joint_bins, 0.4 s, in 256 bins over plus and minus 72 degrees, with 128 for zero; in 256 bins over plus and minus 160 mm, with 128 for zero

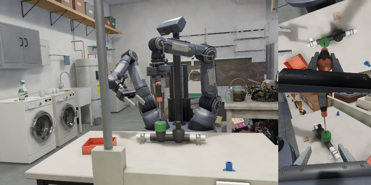R joints -6 -11 -27 123 40 62 73, 353 -196 188, 37 76 -53, 90 -44 0, 77. L joints -39 38 13 59 -21 99 27, 421 -68 263, 0 0 -100, 39 92 0, 32. Torso joints 413. Base. Camera 1521 81 373, -97 -22 -10, -22 97 -5

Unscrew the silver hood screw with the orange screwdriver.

128 128 128 128 128 128 128 178 120 128 113 128 136 126 209 55 128 128 128 128
